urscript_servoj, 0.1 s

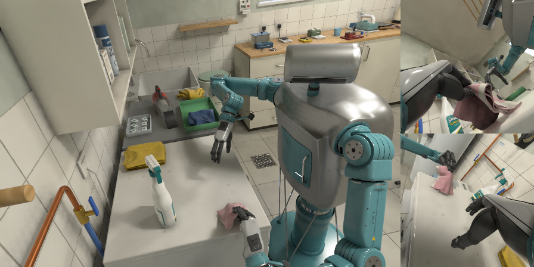R joints 100 52 -81 142 59 -65 53, 425 -83 948, 11 11 -99, 73 67 15, 78, tips 15 0 125, 21 93 125, 4 93 125. L joints 28 30 -4 85 144 -84 -85, 469 189 933, 5 -97 -23, 1 23 -97, 0, tips 15 -38 125, 21 -51 126, 5 -48 126. Torso joints 206. Base. Camera 652 665 1555, -16 -83 -53, -96 25 -10
servoj([1.7433, 0.9110, -1.4191, 2.4698, 1.0270, -1.1298, 0.9266]) # right
rq_move(48) # right
set_thumb([0.015, 0.000, 0.125]) # right
set_index([0.021, 0.093, 0.125]) # right
set_middle([0.004, 0.093, 0.125]) # right
servoj([0.4929, 0.5290, -0.0670, 1.4751, 2.5099, -1.4649, -1.4767]) # left
rq_move(255) # left
set_thumb([0.015, -0.038, 0.125]) # left
set_index([0.021, -0.051, 0.126]) # left
set_middle([0.005, -0.048, 0.126]) # left
set_torso([0.206])
set_base([0.000, 0.000, 0.0000])

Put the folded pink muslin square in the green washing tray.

servoj([1.7215, 1.1079, -1.4049, 2.4957, 1.1512, -0.9605, 0.6815]) # right
set_thumb([0.015, 0.001, 0.125]) # right
set_index([0.021, 0.094, 0.125]) # right
servoj([0.5041, 0.5492, -0.0733, 1.5486, 2.4811, -1.4107, -1.4304]) # left
set_thumb([0.016, -0.057, 0.118]) # left
set_index([0.020, -0.037, 0.120]) # left
set_middle([0.005, -0.042, 0.122]) # left
set_base([0.000, 0.000, -0.0003])
